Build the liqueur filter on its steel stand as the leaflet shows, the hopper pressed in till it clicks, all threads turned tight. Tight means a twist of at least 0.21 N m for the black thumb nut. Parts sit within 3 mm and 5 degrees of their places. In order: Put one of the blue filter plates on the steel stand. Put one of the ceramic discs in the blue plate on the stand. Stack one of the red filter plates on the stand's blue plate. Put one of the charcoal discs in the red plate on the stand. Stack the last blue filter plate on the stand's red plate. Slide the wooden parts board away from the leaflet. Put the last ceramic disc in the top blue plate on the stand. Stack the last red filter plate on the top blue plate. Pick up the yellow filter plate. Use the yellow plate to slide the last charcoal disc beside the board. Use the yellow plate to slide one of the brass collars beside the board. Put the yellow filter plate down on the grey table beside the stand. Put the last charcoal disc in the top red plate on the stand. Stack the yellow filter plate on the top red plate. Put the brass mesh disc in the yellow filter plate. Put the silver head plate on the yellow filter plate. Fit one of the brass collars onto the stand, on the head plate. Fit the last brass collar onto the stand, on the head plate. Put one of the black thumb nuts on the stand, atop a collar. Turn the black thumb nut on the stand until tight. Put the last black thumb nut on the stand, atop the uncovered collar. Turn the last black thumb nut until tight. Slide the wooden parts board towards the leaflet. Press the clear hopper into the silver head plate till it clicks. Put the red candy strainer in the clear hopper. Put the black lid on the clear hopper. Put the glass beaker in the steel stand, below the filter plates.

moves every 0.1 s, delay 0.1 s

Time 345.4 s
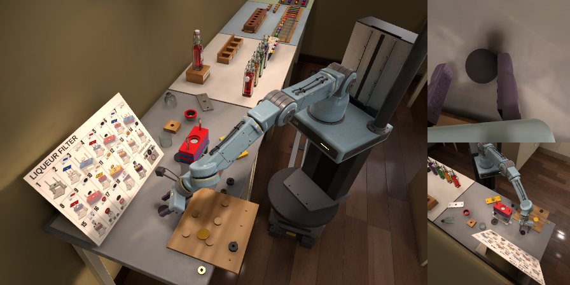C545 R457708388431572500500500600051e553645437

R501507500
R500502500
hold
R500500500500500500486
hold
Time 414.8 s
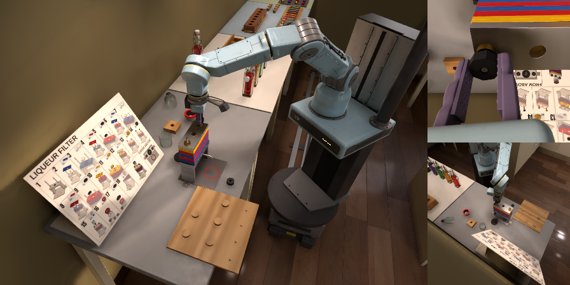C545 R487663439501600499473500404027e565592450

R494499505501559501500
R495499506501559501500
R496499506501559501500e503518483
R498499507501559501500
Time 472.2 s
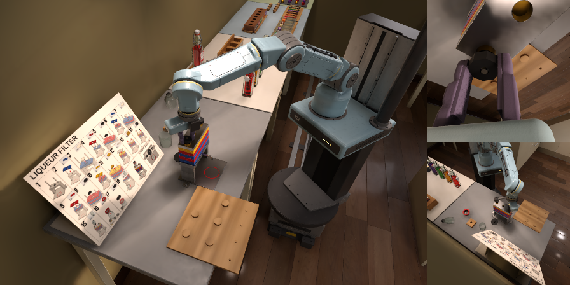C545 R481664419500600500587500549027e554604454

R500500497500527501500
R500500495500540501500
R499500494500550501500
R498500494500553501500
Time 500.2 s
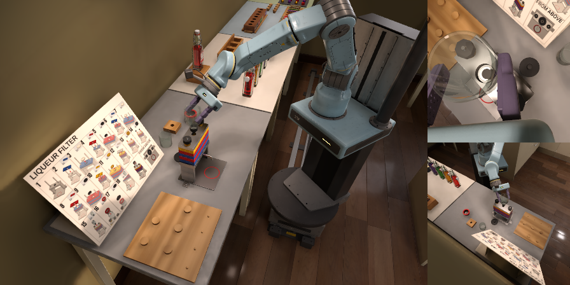C545 R478648434433560456445500584054e583577452

R499505500501500500500
R499510501502500500500
R499511500
R500508500
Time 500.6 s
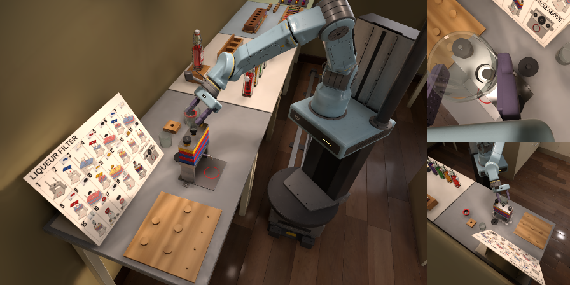C545 R478649434433561457445499584054e582578451

R500505500
hold
hold
hold
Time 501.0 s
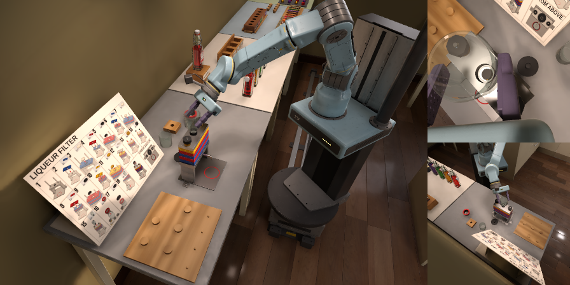C545 R478652434433561458445498584054e581579450

R500502500
R499505500501500500500
R498507499502500500500
R498510499503500500500
R497512499504500500500
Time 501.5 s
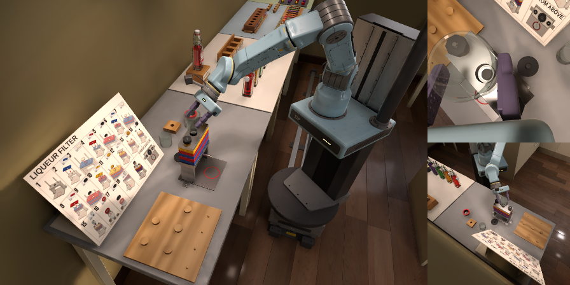C545 R478653434433561458445498584054e581580449

R496514498
R496514499
hold
hold
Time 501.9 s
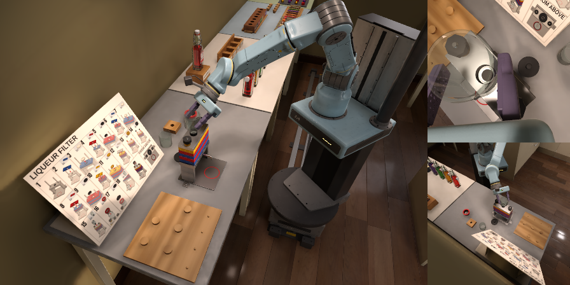C545 R477654434433561457445498583054e580580449

R498509500
R499505500503500500500
R499502500501500500500
R500500500500500500500
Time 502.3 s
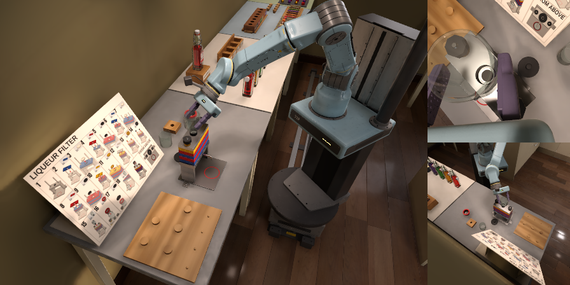C545 R477654434433561457445498583053e581580449

R500500499
hold
hold
hold
R500497501498500501500
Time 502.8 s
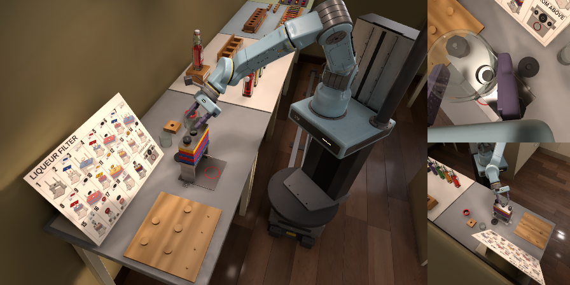C545 R477653434433561457445498584053e581580449

R501494502497500502500
R500495502497500502500
R500498500
hold
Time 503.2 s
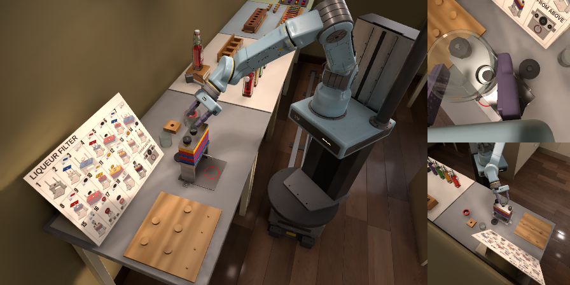C545 R478652434432559456445499584053e581579450

hold
R500504500
R500509500501500500500
R499511499502500500500
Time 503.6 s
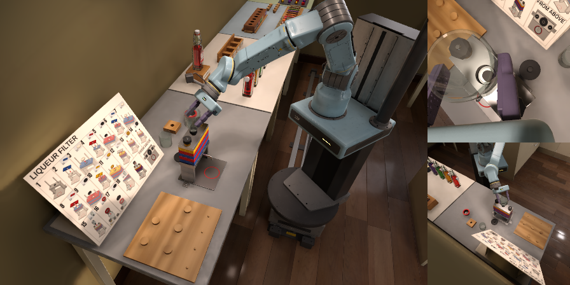C545 R478652434432558455445500584053e581580450

R497510499503500500500
R496513498504500500500
R496516498505500500500
R496516498
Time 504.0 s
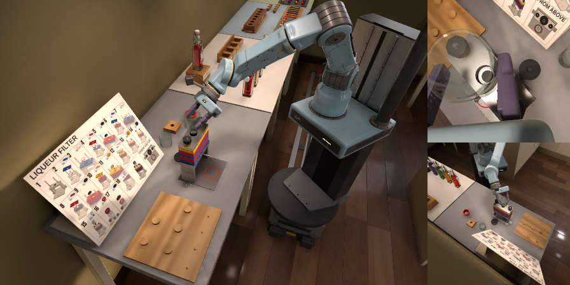C545 R477654434432558455445499583054e580581449

R496514498
R496510498505501501500
hold
hold
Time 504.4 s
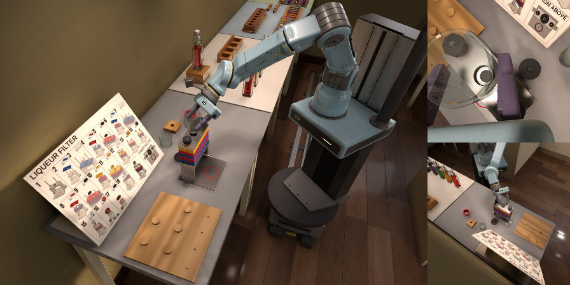C545 R477656434432559456445499583054e579582448

R497507499503501501500e501507492
R498504499502500500500e502505494
R499502499501500500500e501502497
R500500500500500500500
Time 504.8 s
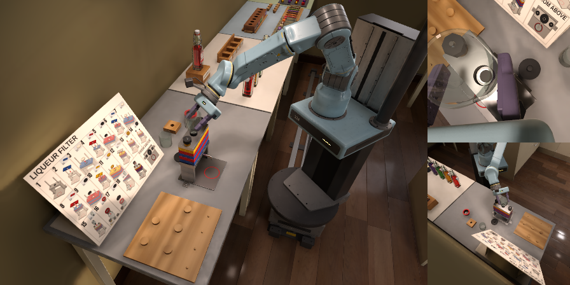C545 R477656434432559456445499583054e580582448

R500499500
hold
hold
R500499499500500500513
hold
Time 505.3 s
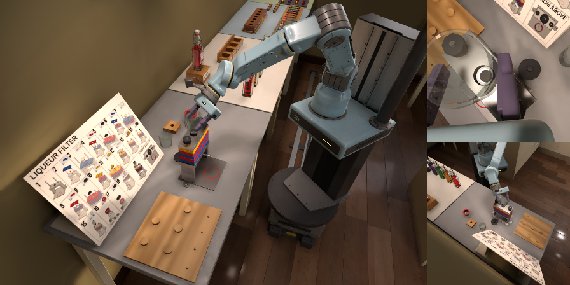C545 R477656434432559456445499583054e580582448

hold
hold
R500500500
R499500502
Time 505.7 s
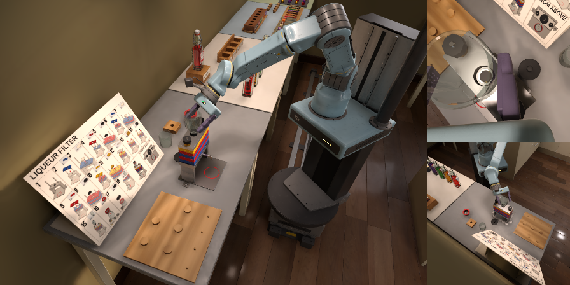C545 R477655434432559456445499583067e580582448

R502498504
R508493507
R515488511504497500500
R520485516511493501500
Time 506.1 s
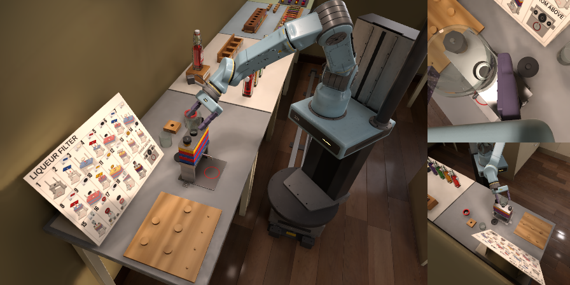C545 R479653436432559456444498583067e581580449

R517487524518487502500
R509495532523482502500
R501502540526479502500
R498504541526477501500
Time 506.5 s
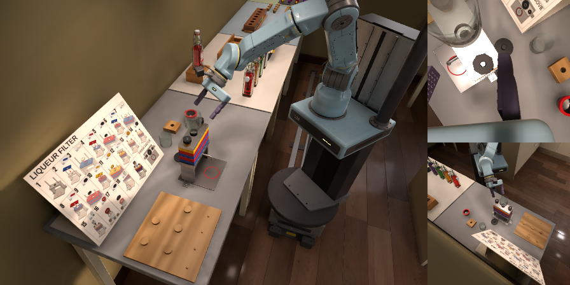C545 R485649448439569460428474565067e586573456

R498505541525475501500
R497506540524474500500
R497507540523474499500
R497508540522473499500
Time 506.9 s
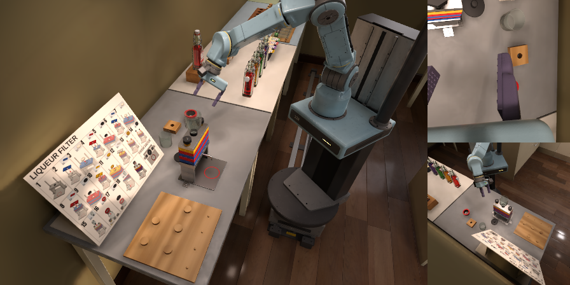C545 R484651465451581467413456520067e579572464

R497512538521472498500
R497516537520471498500e478510511
R498522533519471497500e477513510
R498527530518470496500
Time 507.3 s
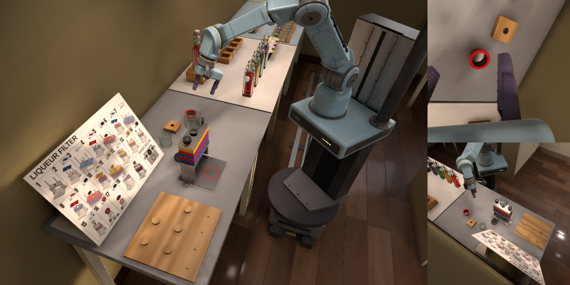C545 R482657482465591476415459468067e571575470

R498531526516469495500
R499533520514469495500
R501537516514469494500
R501538513513468493500
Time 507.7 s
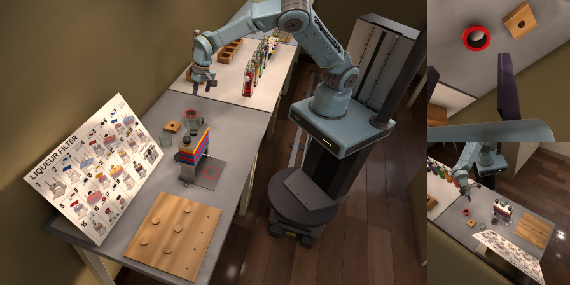C545 R481669491478596485434474429067e560582475

R501538509511468492500
R502538506510468492500
R502535504508472493500
R501525502505479494500
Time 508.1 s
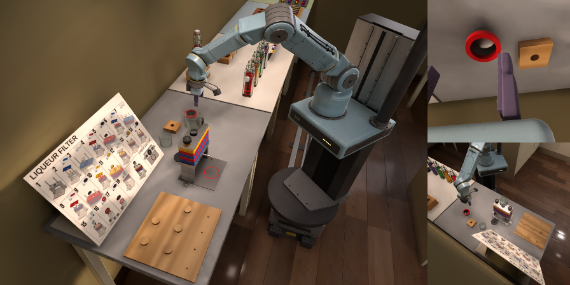C545 R482688496495600497480496402067e551591477

R501514501503488496500
hold
R500501500500499500500
hold
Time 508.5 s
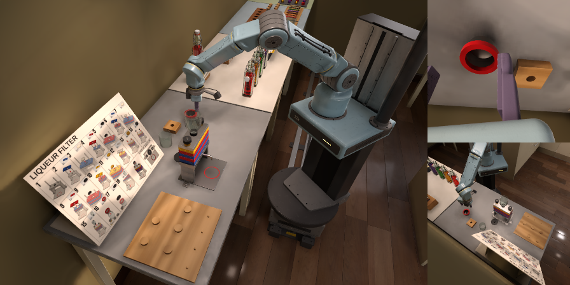C545 R482693496500600500495500400067e547597477

hold
R495505501500493500500e495506501
R490512503500484500500e490512507
R488522505499475499500e487516514
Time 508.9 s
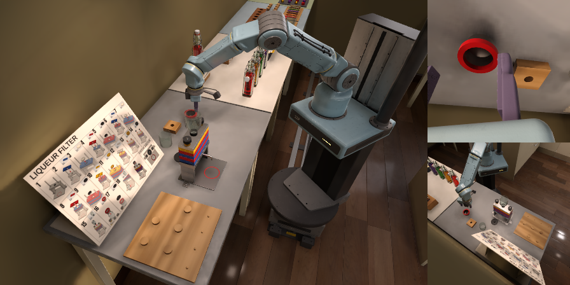C545 R481695497500600500503500400067e546597478

R490527504499470499500
R494524502499479500500
R498517500500492500488
R500509500
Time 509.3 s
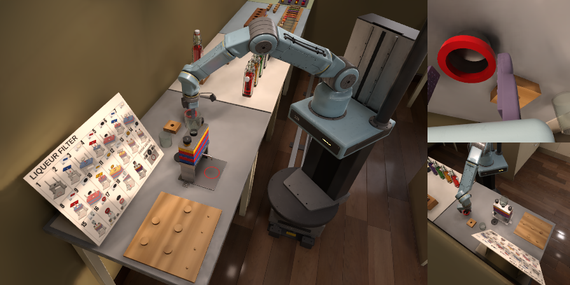C545 R477705498501600499536499407066e541604483

hold
hold
R500499500
R500491498500499500496
R501480493500498501500
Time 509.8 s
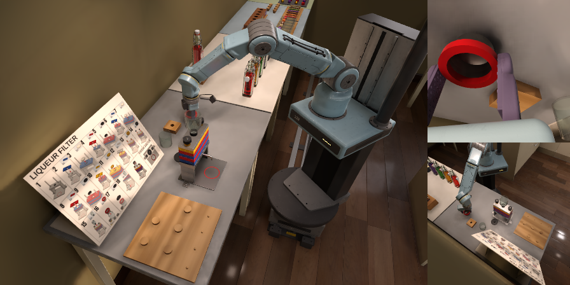C545 R477706498501600499536499407057e540606483

R502469482500496501500
R503462473500494500500
R503459467500493500500
R503459466500493500500
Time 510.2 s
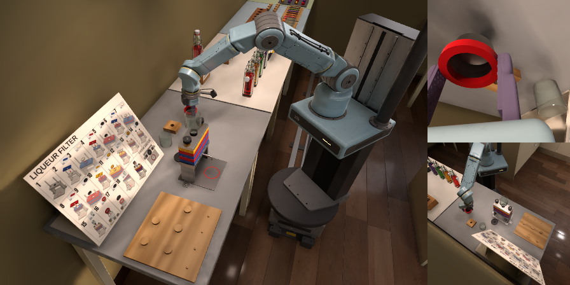C545 R478696493500600499540499409057e545598480

R504459464500493500500
R504460464500493499500
R504460464500493499500
R503461464500492500500
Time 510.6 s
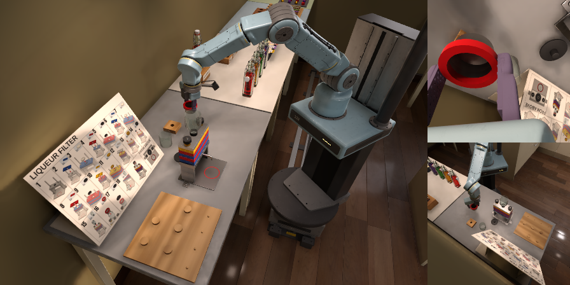C545 R480676476500600500551500414057e553590474

R504461463500492500500
R504462464500493500500e513493486
R503462464500493500500
R504461463500493500500
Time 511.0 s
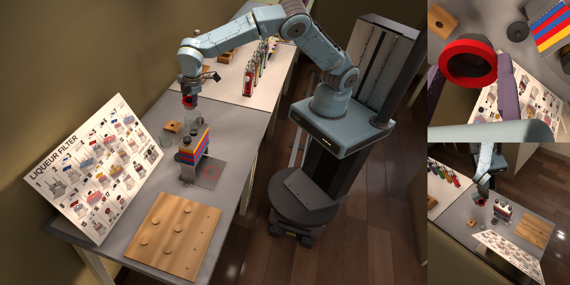C545 R482659460500600500560500420057e560585469

R504462463500493500500
R503463464500493500500
R503472472500495500500
R502480481500496500500
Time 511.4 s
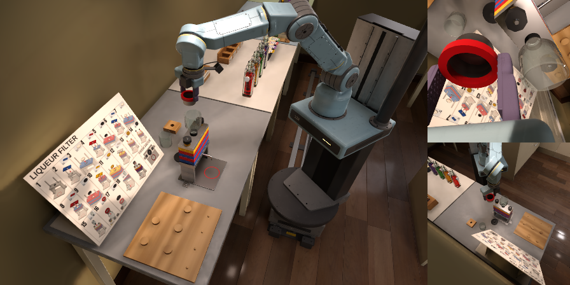C545 R484642444500600500569500427057e563585465

R501490491
hold
hold
hold
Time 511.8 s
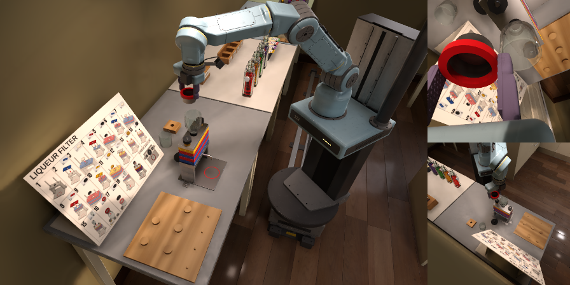C545 R485637439500600500571500430057e562586463

hold
R501500493
R503500485
R506500473
R508501466
